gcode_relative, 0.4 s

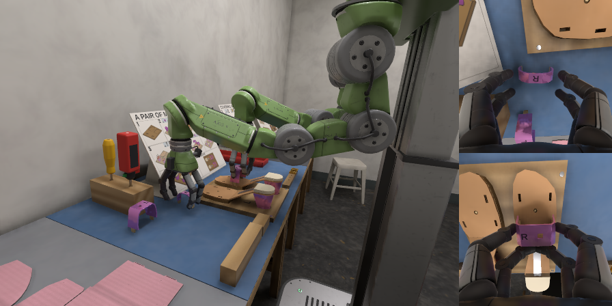R 383 95 65, -1 0 -100, -1 -100 0, 56, tips 18 -35 146, 18 37 146, -18 5 140, -18 -5 140. L 489 312 34, 0 -1 -100, -99 11 -1, 72, tips 18 44 147, 18 -44 146, -18 -44 146, -18 44 146. Base. Camera 107 835 347, 39 -88 -26, -91 -42 4

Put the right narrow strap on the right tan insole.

T1 G91 G1 X-0.1 Y0.0 Z-9.9 A0.0 B0.0 C0.0 S41.2
T2 G91 G1 X0.0 Y0.0 Z0.0 A0.0 B0.0 C0.0 S72.4
